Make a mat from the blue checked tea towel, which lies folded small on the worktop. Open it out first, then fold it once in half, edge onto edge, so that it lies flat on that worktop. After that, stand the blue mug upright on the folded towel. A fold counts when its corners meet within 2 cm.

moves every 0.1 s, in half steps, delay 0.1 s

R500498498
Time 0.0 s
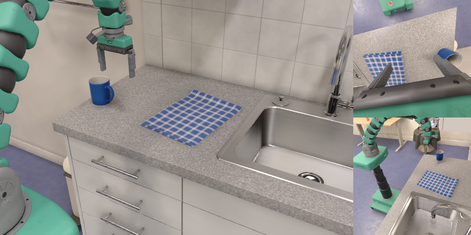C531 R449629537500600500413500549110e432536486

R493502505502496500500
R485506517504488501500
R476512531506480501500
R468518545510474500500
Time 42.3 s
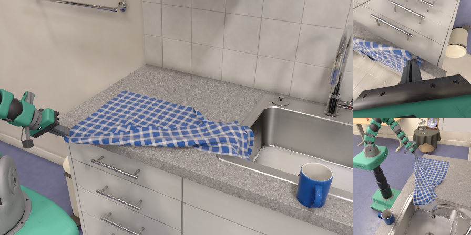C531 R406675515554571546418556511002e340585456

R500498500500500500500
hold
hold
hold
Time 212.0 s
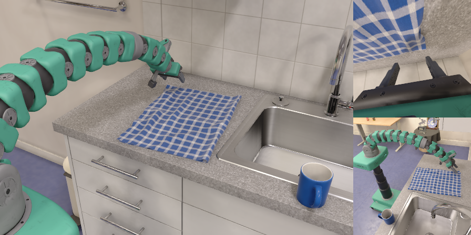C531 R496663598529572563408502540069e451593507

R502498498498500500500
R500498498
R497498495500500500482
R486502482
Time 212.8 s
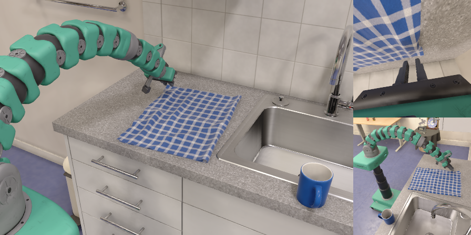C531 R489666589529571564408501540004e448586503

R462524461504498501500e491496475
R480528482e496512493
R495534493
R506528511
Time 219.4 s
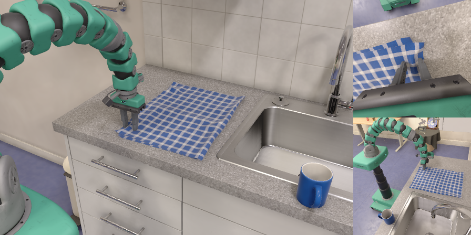C531 R458677526501600500411501546028e444569484

R507500495502500500490
R507500495502500500490
R509498494500500502490
R507498495
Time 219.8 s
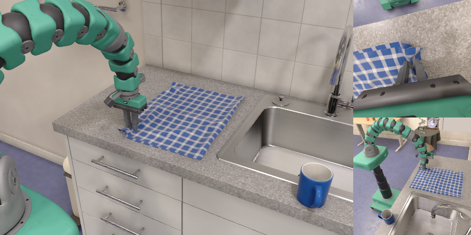C531 R459677526501600501411501546009e445569483

R509498494500500500495
R507496495
R507496495
hold
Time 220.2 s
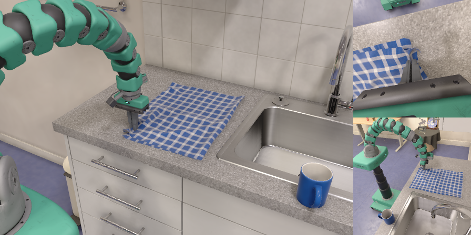C531 R461677525501600501411500546002e447569482

hold
hold
hold
R500488498
R499478496
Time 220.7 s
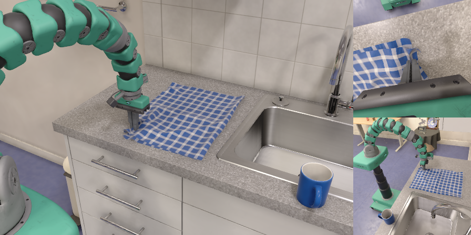C531 R461676525501600501411500546002e447569482

R499474496
R497480496
R498488498
hold
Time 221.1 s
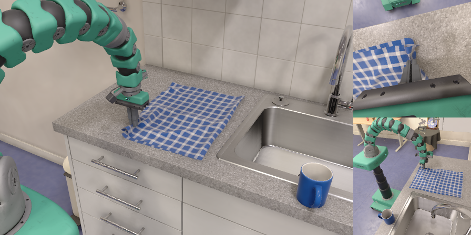C531 R461672524501600501411500546002e448566480

hold
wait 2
R505508493500498500500
R508518488
R508522490500498500500
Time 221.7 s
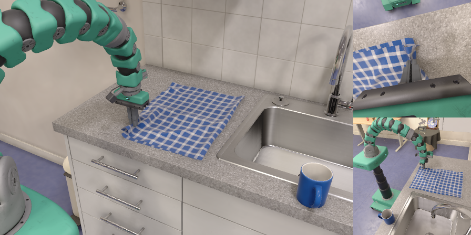C531 R462673524501600501411500545002e448566480

R503520493
hold
R499502496
R500504498
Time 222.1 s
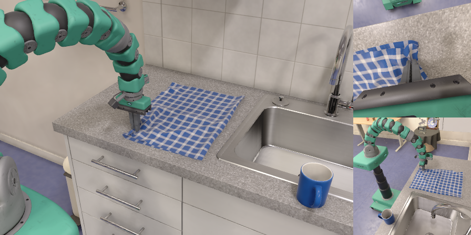C531 R463676523501600501411500545002e449569480

hold
R500502498500500500512
R503502495
R509502492498500498519
R511502492
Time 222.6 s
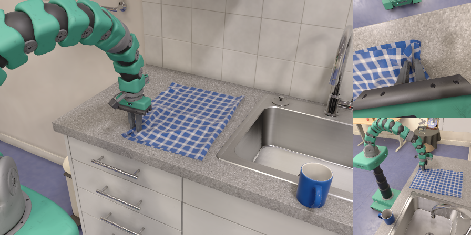C531 R463677523501600501411500545014e449569480

R511502492500500500512
R513502491
R513502491500500500512
R515502491
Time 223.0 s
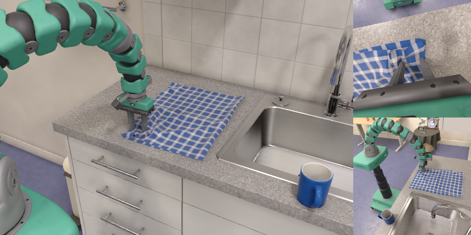C531 R466677521501600501411500545038e451569479

R513502491498500498497
R507502493
hold
hold
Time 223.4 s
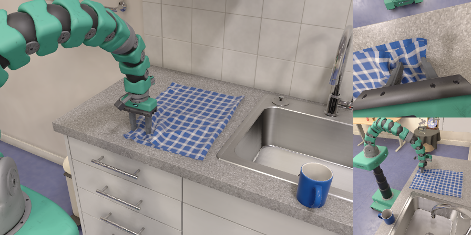C531 R468677520501600501411500545048e452569478

hold
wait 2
R505502495500498500514
R511502494500498500526
R515502491
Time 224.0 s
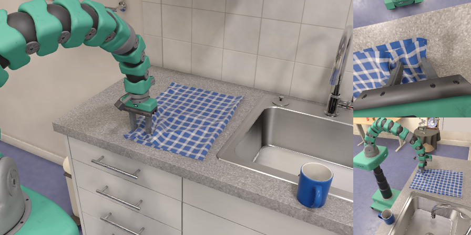C531 R468677520500600501410500544048e453569478

R511502492500500498513
R513502491
R513502491498500498512
R515502491
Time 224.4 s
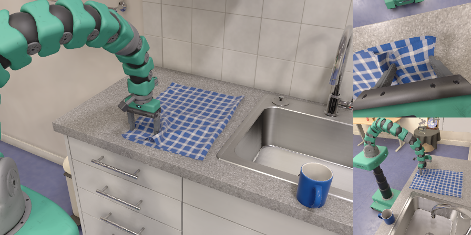C531 R471677519500600502410499544086e455569476

R513502493500500498512
R515502493
R513502493e511498502
R509502494
